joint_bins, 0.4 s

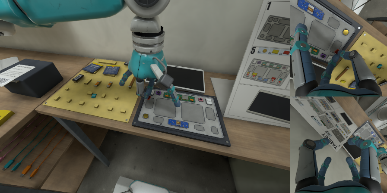R joints 117 52 -85 98 110 -102 -23, 442 -182 382, 10 -26 -96, 1 97 -26, 60, tips 0 -37 123, 36 0 123, 0 36 123, -36 0 123. L joints 59 26 -66 104 62 -96 68, 371 62 45, 0 0 -100, -96 26 0, 0, tips 0 6 122, 86 0 116, 0 -7 122, -86 0 116. Torso joints 429. Base. Head 13 46. Camera 156 18 259, 68 16 -72, 22 -97 0

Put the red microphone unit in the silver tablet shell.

128 128 128 128 128 128 128 121 128 128 128 128 128 128 128 128 128 128 128 128 136 75 123 98 117 119 179 0 128 128 128 128 128 128 128 128 128 128 128 128 128 128 128 128 128 128
